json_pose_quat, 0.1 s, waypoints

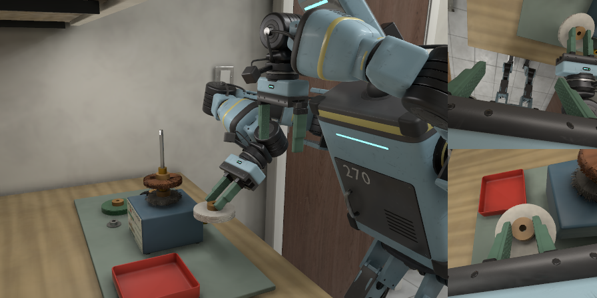R 507 -97 150, 77 6 -64, 8 -100 0, 32. L 432 49 325, 0 0 -100, 0 -100 0, 110. Base. Camera 876 700 507, -43 -87 -25, -90 44 1
{"right": {"position": [0.507, -0.097, 0.150], "rotation": [0.017, -0.905, -0.039, -0.423], "gripper": 0.032}, "left": {"position": [0.432, 0.049, 0.325], "rotation": [0.000, -1.000, 0.000, 0.000], "gripper": 0.110}, "base": [0.000, 0.000, 0.000]}

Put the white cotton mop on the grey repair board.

{"right": {"position": [0.496, -0.086, 0.060], "rotation": [-0.003, -0.906, 0.003, -0.424], "gripper": 0.023}, "left": {"position": [0.431, 0.049, 0.325]}}
